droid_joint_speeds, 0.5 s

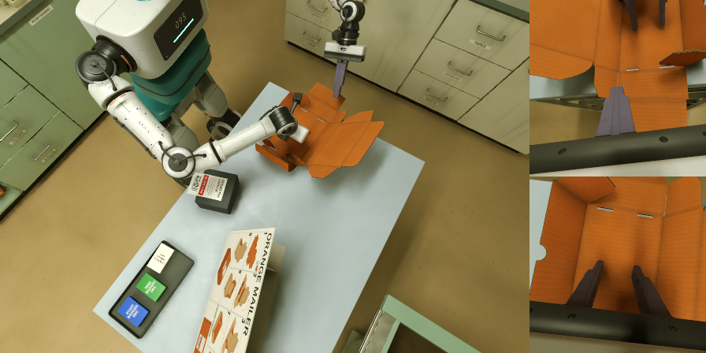R joints 67 20 -73 79 -101 72 -28, 525 17 18, 6 42 -91, 99 -14 0, 50. L joints 83 50 -92 76 -61 56 -78, 594 197 79, 22 -59 -78, -97 -4 -25, 0. Torso joints 322. Base. Camera 681 -493 955, -18 31 -93, 88 47 -1

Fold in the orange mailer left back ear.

[0.00, 0.00, 0.00, 0.00, 0.00, 0.00, 0.00, 0.61, -0.22, -0.63, 0.19, -1.14, 0.14, 0.05, -0.57, 1.00, 0.000, 0.000, 0.000, 0.000]
